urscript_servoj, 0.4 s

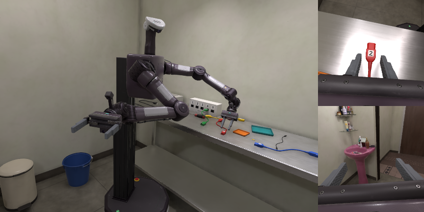R joints 52 -4 124 134 -40 -36 154, 82 -688 256, 2 -100 -7, -100 -2 2, 110. L joints 88 18 -133 43 -38 66 -155, 601 147 43, -24 -57 -79, -92 39 0, 42. Torso joints 773. Base. Camera 427 -1176 506, -23 94 -26, 97 25 6
servoj([0.8997, -0.0709, 2.1589, 2.3302, -0.6942, -0.6205, 2.6809]) # right
rq_move(0) # right
servoj([1.5426, 0.3151, -2.3263, 0.7460, -0.6637, 1.1451, -2.6989]) # left
rq_move(158) # left
set_torso([0.773])
set_base([0.000, 0.000, 0.0000])

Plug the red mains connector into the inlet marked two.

servoj([1.4909, 0.2936, -2.3081, 0.7294, -0.6345, 1.1079, -2.6830]) # left
set_base([0.000, 0.000, 0.0001])
